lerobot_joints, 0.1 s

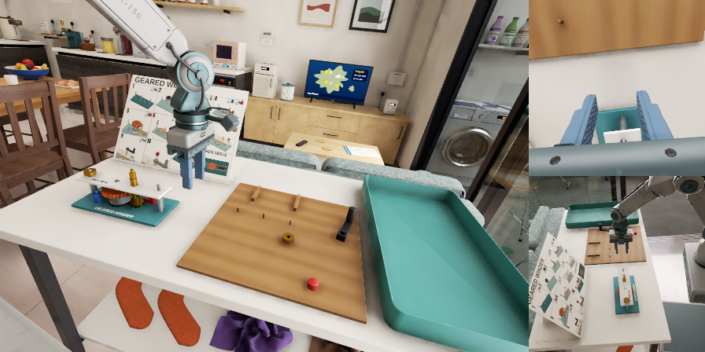R joints -40 33 -50 115 34 48 52, 505 4 123, -1 0 -100, -99 -15 1, 41. Torso joints 525. Camera 100 -329 406, 82 33 -46, 42 -90 10
{"j1.pos": -39.8, "j2.pos": 33.2, "j3.pos": -49.8, "j4.pos": 115.2, "j5.pos": 34.4, "j6.pos": 47.7, "j7.pos": 51.7, "grip.pos": 37, "t1.pos": 525.2}

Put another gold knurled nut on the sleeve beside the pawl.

{"j1.pos": -26.7, "j2.pos": 34.1, "j3.pos": -43.5, "j4.pos": 112.5, "j5.pos": 32.1, "j6.pos": 46.4, "j7.pos": 29.6, "grip.pos": 37, "t1.pos": 525.1}
